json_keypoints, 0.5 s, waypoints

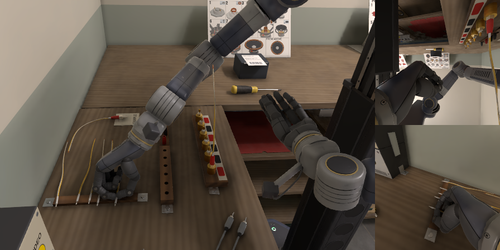R 545 101 3, 3 42 -91, 100 -7 0, 0, tips 18 37 106, 19 52 107, 7 44 72, -10 40 64, -21 39 58. L 204 34 196, 34 -82 46, 48 57 66, 0, tips 15 -41 123, 22 -51 126, 4 -50 125, -12 -51 122, -27 -53 109. Base. Camera 466 542 493, -14 -82 -56, -99 15 3
{"right": {"points": [540.5, 50.6, 112.4, 534.7, 101.6, 3.4, 554.6, 100.1, 3.5], "thumb": [18.1, 37.3, 105.6], "index": [19.4, 51.7, 107.4], "middle": [6.6, 43.7, 72.3], "ring": [-9.6, 40.4, 64.2], "little": [-21.3, 39.5, 58.1]}, "left": {"points": [163.9, 132.1, 140.1, 209.1, 39.5, 202.4, 199.5, 28.0, 189.1], "thumb": [14.6, -41.3, 123.5], "index": [21.5, -50.9, 125.7], "middle": [4.5, -49.7, 124.6], "ring": [-12.3, -51.1, 121.7], "little": [-27.4, -52.9, 109.4]}, "base": [0.0, 0.0, 0.000]}

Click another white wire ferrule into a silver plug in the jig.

{"right": {"points": [540.4, 50.7, 114.8, 534.2, 101.6, 5.8, 554.4, 100.1, 5.9], "thumb": [17.9, 40.7, 104.1], "index": [20.0, 47.2, 105.0], "middle": [6.7, 43.9, 66.5], "ring": [-9.4, 40.0, 58.3], "little": [-20.7, 39.5, 53.5]}, "left": {"points": [163.9, 132.1, 140.2, 209.2, 39.4, 202.4, 199.5, 28.0, 189.2], "thumb": [14.7, -43.6, 122.9], "index": [20.7, -47.7, 124.7], "middle": [4.5, -49.2, 124.4], "ring": [-12.3, -51.3, 121.7], "little": [-27.1, -53.0, 109.3]}, "base": [0.1, 0.0, 0.000]}
